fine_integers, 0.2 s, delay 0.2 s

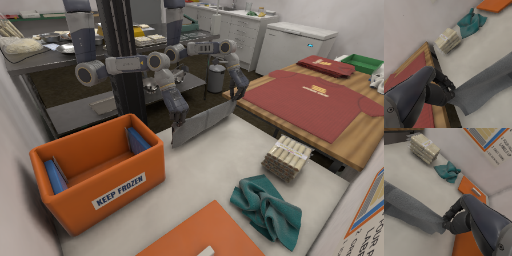R 464 -45 138, -4 0 -100, 100 -2 -4, 2, tips 12 33 126, 20 49 125, 6 50 127, -10 43 56, -22 42 50. L 470 293 136, -4 0 -100, -100 2 4, 0, tips 18 -36 125, 27 -49 125, 6 -48 125, -10 -43 56, -22 -42 51. Base. Camera 948 -420 597, -58 53 -62, 65 76 5
46394,-4454,13829,-22217,-21852,425,190,1213,3251,12573,1954,4854,12484,553,5028,12653,-1013,4309,5579,-2196,4183,5046,47001,29329,13641,21830,-22177,-425,0,1751,-3626,12472,2716,-4910,12494,594,-4790,12543,-1008,-4343,5560,-2205,-4208,5056,0,0,0

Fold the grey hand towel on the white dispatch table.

52517,-4644,9172,-21558,-21239,1580,0,1882,7026,10970,1951,3500,11886,471,3359,11664,-1065,4268,5541,-2154,4182,5037,52980,29261,9081,21251,-21580,-1614,0,1872,-6814,11044,1994,-3640,11889,445,-3331,11668,-1020,-4369,5548,-2139,-4136,5108,-22,-13,0
